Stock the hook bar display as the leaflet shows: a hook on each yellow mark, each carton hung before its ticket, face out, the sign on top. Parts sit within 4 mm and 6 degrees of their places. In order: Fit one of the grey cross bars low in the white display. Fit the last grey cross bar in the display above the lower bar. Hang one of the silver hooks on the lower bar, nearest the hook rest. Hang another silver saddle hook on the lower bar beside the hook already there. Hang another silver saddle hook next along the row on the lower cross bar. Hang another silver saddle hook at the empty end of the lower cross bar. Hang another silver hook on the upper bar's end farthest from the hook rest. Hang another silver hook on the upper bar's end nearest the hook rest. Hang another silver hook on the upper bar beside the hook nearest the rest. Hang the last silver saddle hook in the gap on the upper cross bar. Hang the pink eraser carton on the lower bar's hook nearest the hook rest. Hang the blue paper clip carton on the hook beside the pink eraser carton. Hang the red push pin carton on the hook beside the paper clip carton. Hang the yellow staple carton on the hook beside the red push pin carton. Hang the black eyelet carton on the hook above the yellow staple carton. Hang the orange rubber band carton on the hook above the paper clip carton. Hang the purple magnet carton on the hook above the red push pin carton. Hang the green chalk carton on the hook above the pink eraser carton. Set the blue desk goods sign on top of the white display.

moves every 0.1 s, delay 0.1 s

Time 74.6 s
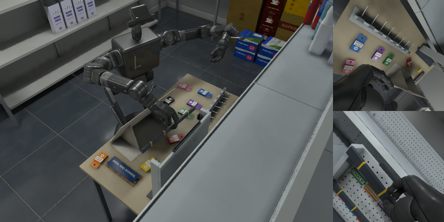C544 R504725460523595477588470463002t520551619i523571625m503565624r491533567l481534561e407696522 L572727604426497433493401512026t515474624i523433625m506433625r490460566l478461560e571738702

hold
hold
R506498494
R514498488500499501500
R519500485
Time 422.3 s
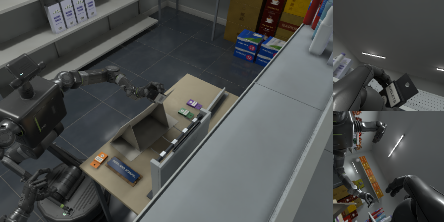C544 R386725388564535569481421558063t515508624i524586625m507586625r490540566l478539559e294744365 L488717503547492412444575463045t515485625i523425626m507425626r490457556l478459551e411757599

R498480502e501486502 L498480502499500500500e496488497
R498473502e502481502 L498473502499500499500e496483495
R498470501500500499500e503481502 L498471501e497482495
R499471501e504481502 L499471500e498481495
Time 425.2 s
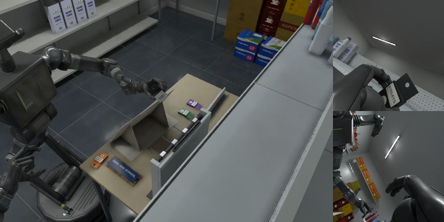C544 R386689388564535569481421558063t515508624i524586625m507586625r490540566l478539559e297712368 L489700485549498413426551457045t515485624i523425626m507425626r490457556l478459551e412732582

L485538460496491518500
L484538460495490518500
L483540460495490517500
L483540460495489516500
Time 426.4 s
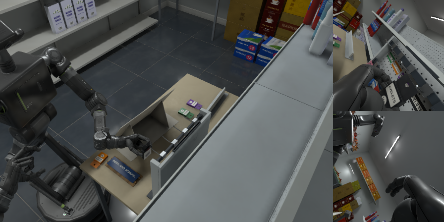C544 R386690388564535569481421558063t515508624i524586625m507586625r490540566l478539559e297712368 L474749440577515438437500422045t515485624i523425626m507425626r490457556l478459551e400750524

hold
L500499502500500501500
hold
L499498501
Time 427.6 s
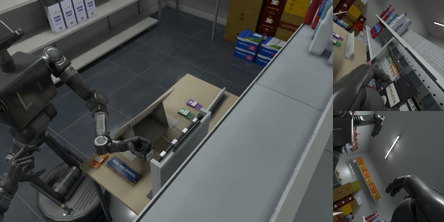C544 R386689388564535569481421558063t515508624i524586625m507586625r490540566l478539559e297712368 L478746437580511441441499419045t515485624i523425626m507425626r490457556l478459551e404743519

L507501496e503490491
L508502496e503490490
L508503494e501490488
L509503493e500489486
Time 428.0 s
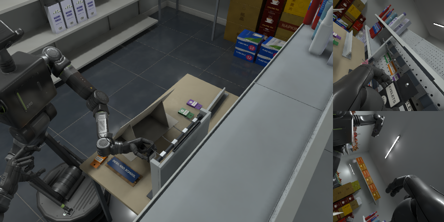C544 R386689388564535569481421558063t515508624i524586625m507586625r490540566l478539559e297712368 L481746435581510442441499419045t515485624i523425626m507425626r490457556l478459551e406739516

L510502492e500486484
L511501493e501483483
L510501494e499485483
L507501496e498489486
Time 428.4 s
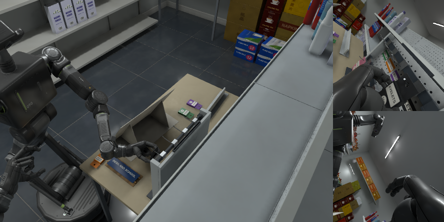C544 R386689388564535569481421558063t515508624i524586625m507586625r490540566l478539559e297712368 L485747431580510441441499419045t515485624i523425626m507425626r490457556l478459551e406733510

L503501498
hold
hold
hold
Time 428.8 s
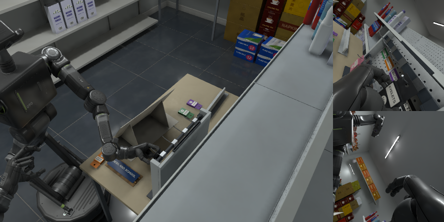C544 R386689388564535569481421558063t515508624i524586625m507586625r490540566l478539559e297712368 L487748430580510441441499419045t515485624i523425626m507425626r490457556l478459551e406731507

Lt501494499i500503499m500502499
Lt501500500i500501500m500501500
Lt500501500i500499500m500499500
Lt500501500i500498500m500498500
Lt500501500i500497500m500497500
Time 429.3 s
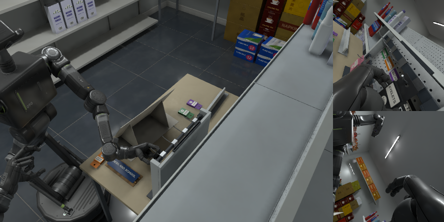C544 R386689388564535569481421558063t515508624i524586625m507586625r490540566l478539559e297712368 L487748430580510441441499419048t515487624i524424626m507424626r490457556l478459551e406731507

Lt500502500i500497500m500497500
Lt500507500i500491500m500491500r500502504l500500502
Lt500505500r500501504l500501503
Lt500503500r500502507l501502506
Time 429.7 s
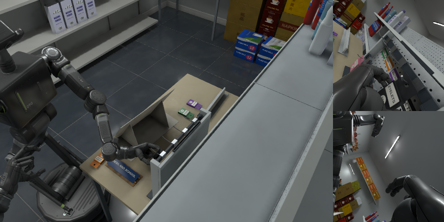C544 R386689388564535569481421558063t515508624i524586625m507586625r490540566l478539559e297712368 L487748430580510441441499419059t515491624i524418626m507417626r490458558l478459552e406731507

Ll500501503
Lr500500504
Lr500500502l500500502
Lr500500502
hold
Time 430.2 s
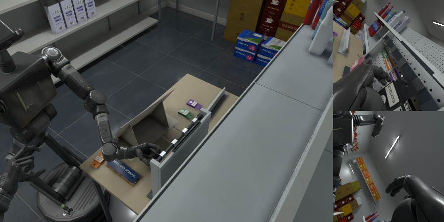C544 R386689388564535569481421558063t515508624i524586625m507586625r490540566l478539559e297712368 L487748430580510441441499419064t515493624i524414626m507414626r490459564l478460557e406731507

Lr500500502l500500502
L498498503
L489499510
L478498518
L474494523499503499500l501501501
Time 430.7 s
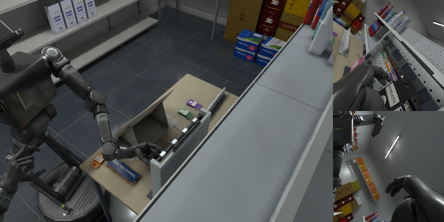C544 R386689388564535569481421558063t515508624i524586625m507586625r490540566l478539559e297712368 L486748430580510441441499419064t515493624i524414626m507414626r490459566l478460559e406732509

L476487522498506498500e508519540
L479480520498511497500
L480474517497514496500
L481470515497517494500
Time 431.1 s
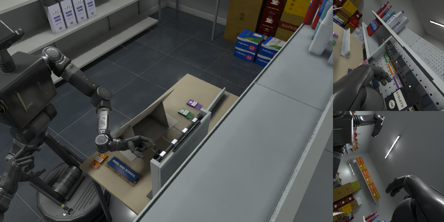C544 R386689388564535569481421558063t515508624i524586625m507586625r490540566l478539559e297712368 L476744438576508435435499424064t515493624i524414626m507414626r490459566l479461560e410739526

L481468512498519494500
L482468510498520493500e513489541
L483469506499520493500e512485536
L485471503499520493500e511484532
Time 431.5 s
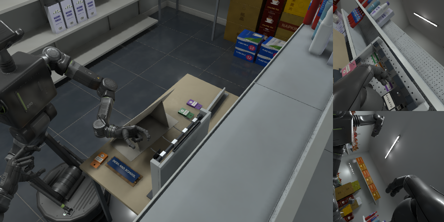C544 R386689388564535569481421558063t515508624i524586625m507586625r490540566l478539559e297712368 L468732442558501418418503442064t515493624i524414626m507414626r490459566l479461560e416738543

L486473501500520492500e509484528
L487475499501519492500
L488476498502519491500
L489477497503518491500
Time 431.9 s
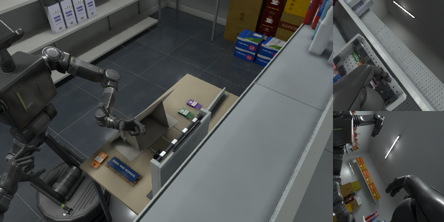C544 R386689388564535569481421558063t515508624i524586625m507586625r490540566l478539559e297712368 L462721442534496406407512466064t515493624i524414626m507414626r490459566l479461560e419731555

L490480496503518491500
L491482496504518490500e508478513
L492486497505517490500
L493489499506516489500
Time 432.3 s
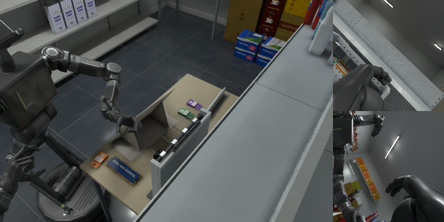C544 R386689388564535569481421558063t515508624i524586625m507586625r490540566l478539559e297712368 L457713440509498400404525490064t515493624i524414626m507414626r490459566l479461560e422724561

L492492501507516489500
L492496506508515488500
L492501511509514488500
L492508518510512488500
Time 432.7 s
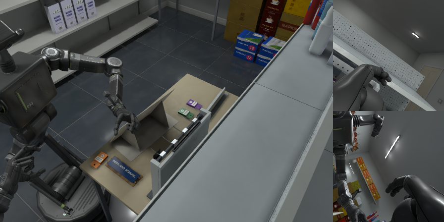C544 R386689388564535569481421558063t515508624i524586625m507586625r490540566l478539559e297713368 L453711439488507401409539514064t515493624i524414626m507414626r490459566l479461560e423719566

L491512524511511488500
L491515527510509490500
L493514527508506492500
L496509518505503495500
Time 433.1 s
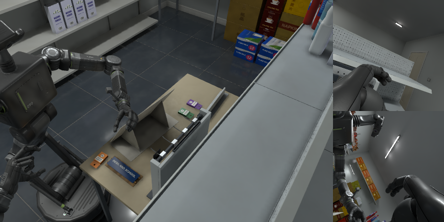C544 R386689388564535569481421558063t515508624i524586625m507586625r490540566l478539559e297713368 L450716448476524406420549533064t515493624i524414626m507414626r490459566l479461560e419723575

hold
L499499501
hold
hold
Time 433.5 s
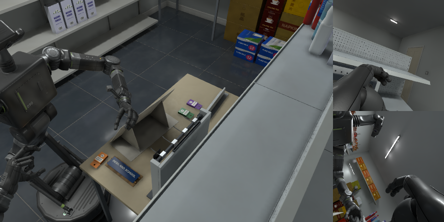C544 R386689388564535569481421558063t515508624i524586625m507586625r490540566l478539559e297713368 L449719452475530408423551538064t515493624i524414626m507414626r490459566l479461560e417725578

L499499502 B499496500
B497486500
B493472499
B490461499
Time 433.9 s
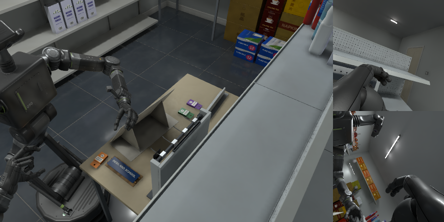C544 R386689387564536569481421558063t515508624i524586625m507586625r490540566l478539559e295713366 L448719451474529408423551538064t515493624i524414626m507414626r490459566l479461560e416725576

B489456499
B490458499
B493469499
B496483500
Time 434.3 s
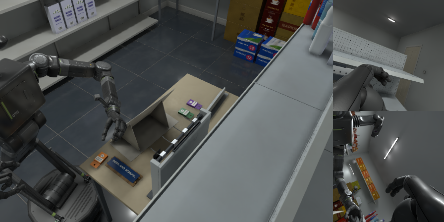C544 R372690370564535568481421558063t515508624i524586625m507586625r490540566l478539559e284712352 L435718434474530408423551538064t515493624i524414626m507414626r490459566l479461560e405725562

hold
hold
hold
hold
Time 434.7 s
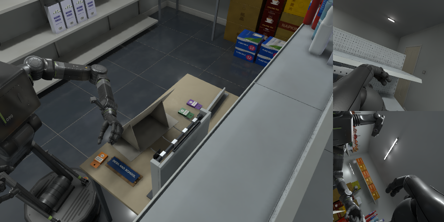C544 R372689369564535568481421559063t515508624i524586625m507586625r490540566l478539559e282713348 L434719433474529408423551538064t515493624i524414626m507414626r490459566l479461560e402726559

hold
hold
hold
hold
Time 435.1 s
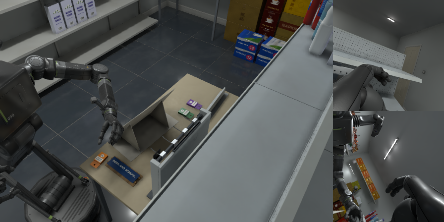C544 R371690367564535568481421558063t515508624i524586625m507586625r490540566l478539559e282713348 L434719431474530408423551538064t515493624i524414626m507414626r490459566l479461560e403725558

hold
hold
L500500502
L503504507504502497500
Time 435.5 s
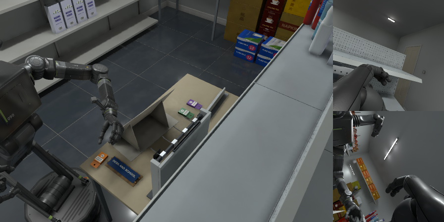C544 R371689368564535568481421558063t515508624i524586625m507586625r490540566l478539559e282713348 L434719432474530408423551538064t515493624i524414626m507414626r490459566l479461560e403725558

L506510515508503494500
L508515520512505491500
L507520522514506490500
L504521520516506489500
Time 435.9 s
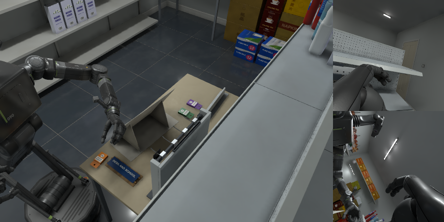C544 R371689368564535568481421558063t515508624i524586625m507586625r490540566l478539559e282713348 L436723436473540412428552546064t515493624i524414626m507414626r490459566l479461560e401727560

L499522516517506490500
L495522513517506490500
L493523511517505491500
L490524510518503491500
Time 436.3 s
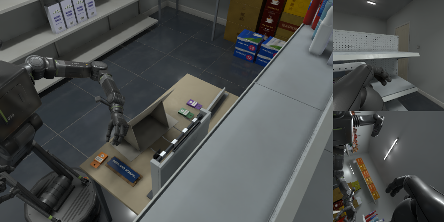C544 R371689368564535568481421558063t515508624i524586625m507586625r490540566l478539559e282713348 L436733443474562426440549563064t515493624i524414626m507414626r490459566l479461560e401723563

L488524509518502491500
L486523507517501492500e506478503
L486522506516500493500e505482501
L486520506515499494500e504488498
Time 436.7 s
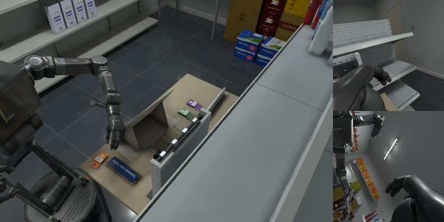C544 R371689368564535568481421558063t515508624i524586625m507586625r490540566l478539559e282713348 L432744447480581444447539576064t515493624i524414626m507414626r490459566l479461560e403715565

L486520505514499495500e503495496
L485522505514497495500
L483524506515496495500
L481526507516494494500
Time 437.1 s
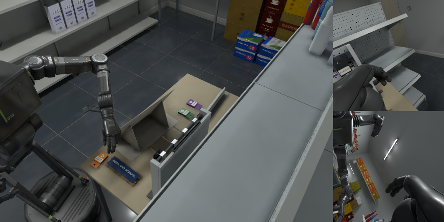C544 R371689368564535568481421558063t515508624i524586625m507586625r490540566l478539559e282713348 L427753449487591461448527581064t515493624i524414626m507414626r490459566l479461560e404713564

L480529508517493494500
L479531509517492494500
L479532511517490494500
L478533512516489494500
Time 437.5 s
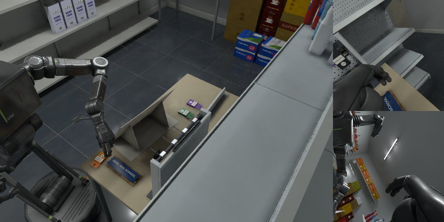C544 R371689368564535568481421558063t515508624i524586625m507586625r490540566l478539559e282713348 L420765453497598482442513581064t515493624i524414626m507414626r490459566l479461560e405717560

L478535514515488494500e500519480
L479535516514487493500e499519480
L479536519514487493500
L480536522513487493500
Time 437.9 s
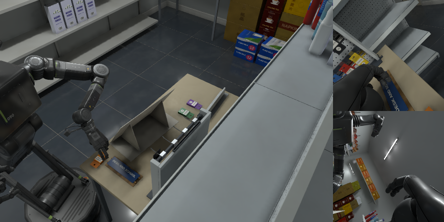C544 R371689368564535568481421558063t515508624i524586625m507586625r490540566l478539559e282713348 L412779458507600503430502571064t515493624i524414626m507414626r490459566l479461560e405724553

L482536524512487492500
L485531522510488492500
L488525519508491494500
L494514512505495496500
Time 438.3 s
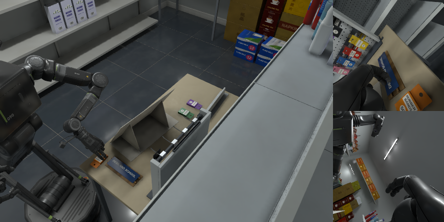C544 R371689368564535568481421558063t515508624i524586625m507586625r490540566l478539559e282713348 L405793468515597521419500558064t515493624i524414626m507414626r490459566l479461560e401734547

hold
hold
hold
hold
hold
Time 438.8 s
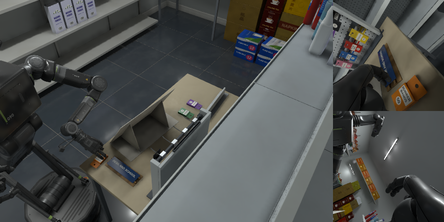C544 R371689368564535568481421558063t515508624i524586625m507586625r490540566l478539559e282713348 L404797471517595526416500554064t515493624i524414626m507414626r490459566l479461560e400737546

L500500501
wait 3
L500510501e500501498
L501520501500500501500
L501523501
